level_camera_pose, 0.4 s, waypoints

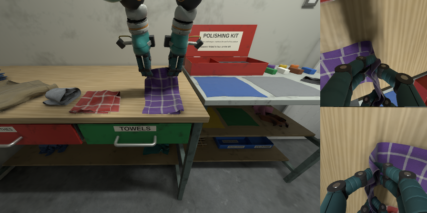R 46 136 465, -11 94 33, 14 34 -93, 0, tips 0 -8 143, 12 5 144, -12 5 145. L -47 135 462, 10 94 33, 13 -34 93, 0, tips 0 5 147, 12 -4 147, -12 -5 148. Base. Head 0 33. Camera 1055, 0 54 84, 100 0 0
R512534366489594533514534407000t500500500i500500500m500500500 L488534365510594533513466593000t500500500i500500500m500500500 B500500500 E500500

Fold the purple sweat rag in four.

R512539362489592537514538409000t500514493i500489495m500488495 L488539361510593537513462592000t500477486i500518491m500519490
